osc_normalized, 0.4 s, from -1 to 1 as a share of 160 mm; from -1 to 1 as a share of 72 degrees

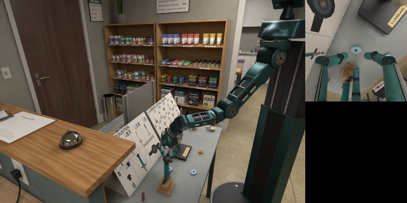R 618 -66 98, 0 0 -100, -72 69 0, 48, tips 0 -32 152, 28 16 152, -28 16 153. Base. Camera 966 709 780, -29 -88 -37, -95 32 -3

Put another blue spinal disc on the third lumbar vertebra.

[0.000, 0.001, -0.244, 0.000, 0.000, 0.000, 0.36, 0.000, 0.000, 0.000, 0.000, 0.000, 0.000, 0.000, 0.000, 0.000, 0.000, 0.000, 0.000]
